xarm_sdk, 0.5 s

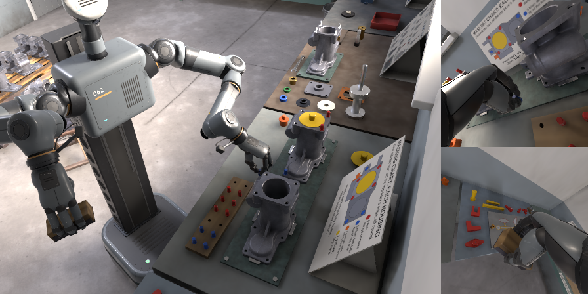R 518 -360 380, 0 -1 -100, 94 -34 0, 42, tips 16 15 124, 26 73 125, 6 73 124, -15 73 120. L 557 228 107, 8 4 -100, -85 -52 -9, 3, tips 17 -36 123, 24 -56 124, 6 -56 124, -13 -42 57. Base. Camera 1148 -450 1040, -56 48 -67, 70 71 -7
right.set_servo_cartesian([518.1, -360.0, 379.9, 179.9, 0.4, 69.9])
right.set_gripper_position(371)
right.move_thumb(16.2, 14.5, 123.8)
right.move_index(25.9, 72.9, 124.7)
right.move_middle(5.6, 73.0, 123.9)
right.move_ring(-14.9, 73.1, 120.3)
left.set_servo_cartesian([557.2, 228.1, 106.5, -174.8, -0.4, -58.9])
left.set_gripper_position(28)
left.move_thumb(17.0, -36.0, 122.8)
left.move_index(24.3, -55.6, 124.3)
left.move_middle(5.6, -55.7, 124.3)
left.move_ring(-13.5, -42.3, 56.9)
base.move(0.0, 0.0, 0.0)

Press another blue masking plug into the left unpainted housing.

right.set_servo_cartesian([518.7, -360.3, 380.0, 180.0, 0.5, 69.9])
right.set_gripper_position(237)
right.move_thumb(19.7, 49.5, 114.8)
right.move_index(23.9, 55.7, 120.6)
right.move_middle(5.6, 62.1, 120.3)
right.move_ring(-13.9, 69.0, 119.3)
left.set_servo_cartesian([629.2, 323.6, 91.8, -174.7, -0.5, -52.6])
left.set_gripper_position(0)
left.move_thumb(18.1, -47.1, 119.0)
left.move_index(24.2, -49.2, 121.6)
left.move_middle(5.6, -50.4, 122.0)
left.move_ring(-13.3, -41.5, 57.3)
